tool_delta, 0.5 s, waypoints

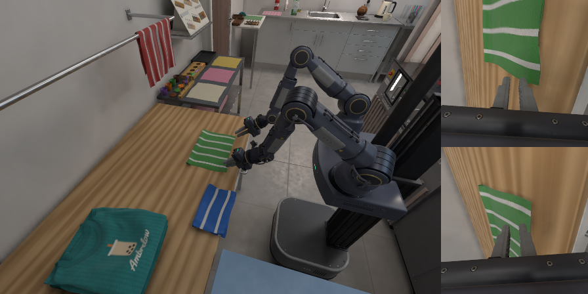R 105 775 919, -80 60 7, 58 79 -18, 14. L 34 773 682, -75 61 24, 58 79 -18, 14. Base. Camera 1650, 0 69 72, 100 0 0

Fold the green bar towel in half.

R495471497506509501566 L503463499507512509557 B500500500
